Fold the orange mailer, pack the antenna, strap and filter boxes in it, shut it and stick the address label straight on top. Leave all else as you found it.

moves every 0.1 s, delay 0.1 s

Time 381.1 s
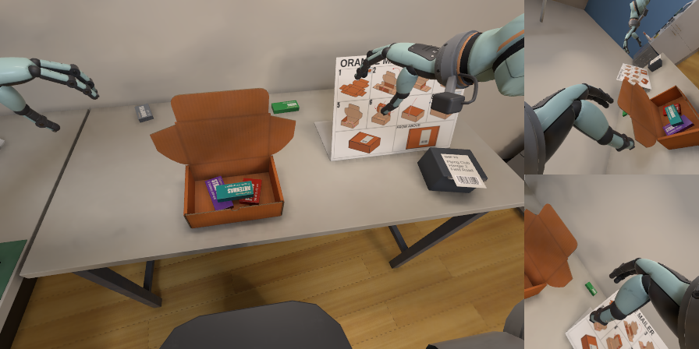C553 R547555341484594530456466583066t512500604i517578606m503578606e624516263 L423555327535591523424542451069t513502604i518420605m503420605e364535239 E492549

R457503509501506500500t500509500i500493500m500492500 L516536497500507501500t500491500i500509500m500508500
R447504513502507500500t500513500i500489500m500488500e466485556 L518544499499508501500t500487500i500512500m500512500
R447504513502507501500t500512500i500489500m500488500e459485553 L517545499499507501500t500488500i500512500m500512500
R448504511502507501500t500504500i500495500m500495500 L518544497499507501500t500488500i500512500m500512500
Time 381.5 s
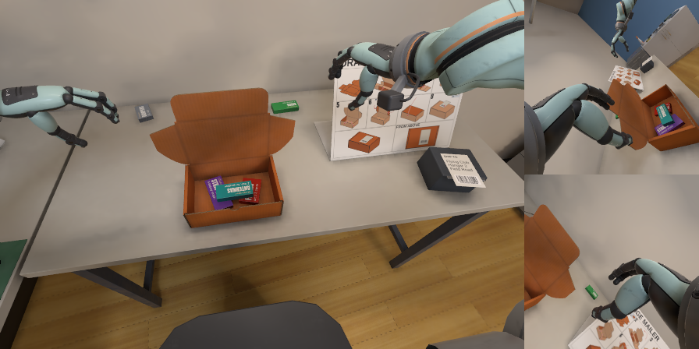C553 R532557345486594532462465586052t512508604i517572606m503572606e614511280 L428568327536591520420541457054t513494604i518428605m503427605e364541243 E492549

R449503509502507501500t500503500i500495500m500496500 L519541496500508501500t500497500i500503500m500501500
R450503508501507501500m500498499 L520542495500508501500t501487498i500508499m500504499
R451504510501508501500t501510499i500492499m500495499 L520542496500508501500t500499500i500502500m500504500
R450504511502508500500t500501500i500498500m500499500e439495529 L519543497500508501500t500499500i500502500m500502500
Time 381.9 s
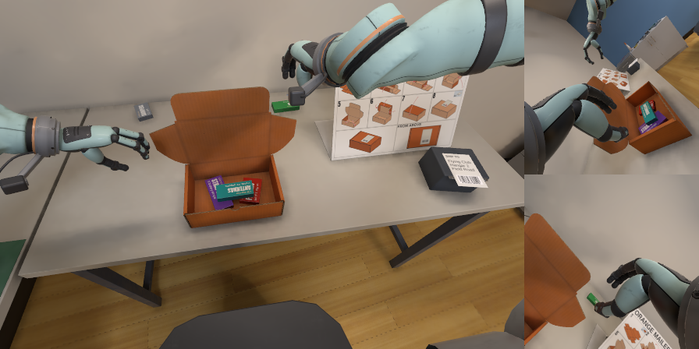C553 R510559350489593535472463589038t512514604i517564606m503564605e593507300 L437587325537592515415540466035t513484604i518437605m503435605e367552248 E492549

R449504511502507500500i500501500e438498523 L519543498499507501500t500490498i500508499m500505499
R449504511502507501500e439501517 L518542498499507502500t499500500i500500501m500501500
R454504510502507501500 L518539497500507502500t500495499i500503499m500503499
R473502506 L512523497t500505501i500496500m500499500
